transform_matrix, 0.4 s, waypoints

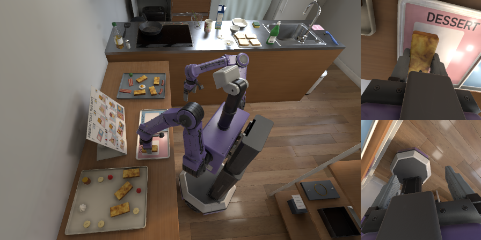R 378 -191 183, 0 0 -100, 0 -100 0, 94. L 387 251 56, 0 0 -100, 63 -78 0, 42. Base. Camera -46 565 1044, 33 -50 -80, -82 -57 2
right matrix: 1.000 0.001 0.001 0.378 0.001 -1.000 0.000 -0.191 0.001 0.000 -1.000 0.183; gripper: 0.094
left matrix: 0.780 0.625 0.002 0.387 0.625 -0.780 -0.003 0.251 -0.001 0.004 -1.000 0.056; gripper: 0.042
base: 0.000 0.000 0.000

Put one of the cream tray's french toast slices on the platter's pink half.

right matrix: 1.000 0.002 0.001 0.378 0.002 -1.000 0.000 -0.191 0.001 0.000 -1.000 0.183
left matrix: 0.781 0.625 0.003 0.386 0.625 -0.781 -0.003 0.251 0.001 0.004 -1.000 0.026
